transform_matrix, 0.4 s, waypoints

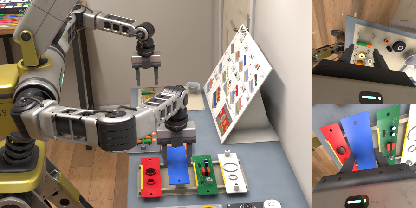R 434 -175 59, 0 0 -100, 100 -6 0, 57. L 386 387 53, 0 0 -100, 100 -6 0, 57. Base. Camera 306 -1413 912, 5 88 -47, 100 -8 -5
right matrix: 0.057 0.998 0.000 0.434 0.998 -0.057 0.001 -0.175 0.001 0.000 -1.000 0.059; gripper: 0.057
left matrix: 0.057 0.998 -0.003 0.386 0.998 -0.057 -0.003 0.387 -0.004 -0.002 -1.000 0.053; gripper: 0.057
base: 0.000 0.000 0.000

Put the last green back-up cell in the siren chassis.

right gripper: 0.051
left matrix: 0.058 0.998 -0.001 0.386 0.998 -0.058 -0.003 0.387 -0.004 -0.001 -1.000 0.023
